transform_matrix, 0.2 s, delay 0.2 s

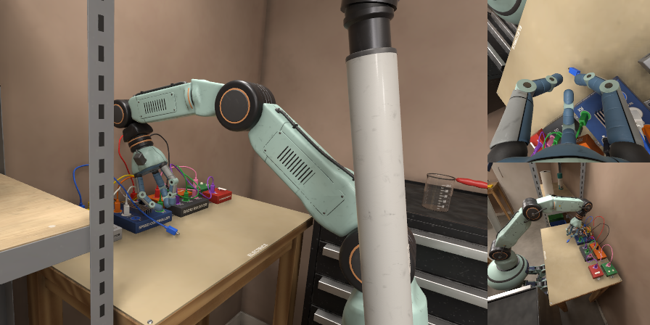R 478 24 83, -50 -8 -86, 85 15 -50, 22, tips 0 -19 147, 16 10 147, -17 9 146. Base. Camera -112 595 356, 53 -83 -19, -83 -55 8
matrix: -0.169 0.852 -0.496 0.478 0.986 0.146 -0.084 0.024 0.001 -0.503 -0.864 0.083; gripper: 0.022; thumb: 0.000 -0.019 0.147; index: 0.016 0.010 0.147; middle: -0.017 0.009 0.146
base: 0.000 0.000 0.000

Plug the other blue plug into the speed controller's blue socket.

matrix: -0.403 0.810 -0.425 0.463 0.915 0.357 -0.187 0.021 0.001 -0.465 -0.885 0.048; gripper: 0.023; index: 0.017 0.010 0.146; middle: -0.016 0.009 0.147
